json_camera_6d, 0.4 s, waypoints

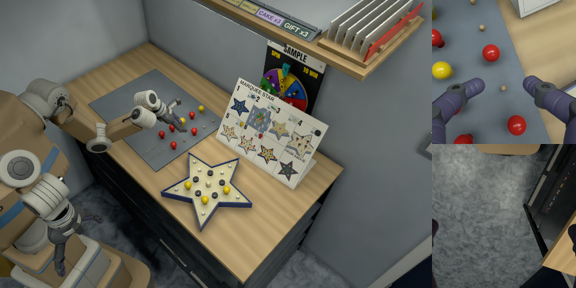R -334 248 819, -1 64 77, 41 -70 59, 126, tips 0 -74 146, 0 74 147. L -145 -78 1409, 49 36 80, 44 69 -58, 38, tips 0 27 146, 0 -27 147. Base. Camera 1158, 1 -64 -77
{"right": {"position": [-0.334, 0.248, 0.819], "rotation": [-0.913, -0.322, 0.249, 0.407, -0.701, 0.586], "gripper": 0.126, "thumb": [0.000, -0.074, 0.146], "index": [0.000, 0.074, 0.147]}, "left": {"position": [-0.145, -0.078, 1.409], "rotation": [0.757, -0.628, -0.180, 0.435, 0.690, -0.578], "gripper": 0.038, "thumb": [0.000, 0.027, 0.146], "index": [0.000, -0.027, 0.147]}, "base": [0.000, 0.000, 0.000]}

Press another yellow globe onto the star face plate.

{"right": {"position": [-0.333, 0.249, 0.819], "rotation": [-0.913, -0.321, 0.250, 0.407, -0.701, 0.585], "gripper": 0.126, "thumb": [0.000, -0.074, 0.146], "index": [0.000, 0.074, 0.147]}, "left": {"position": [-0.159, -0.134, 1.495], "rotation": [0.700, -0.704, -0.116, 0.561, 0.643, -0.521], "gripper": 0.037, "thumb": [0.000, 0.027, 0.146], "index": [0.000, -0.027, 0.147]}, "base": [0.000, 0.000, 0.000]}
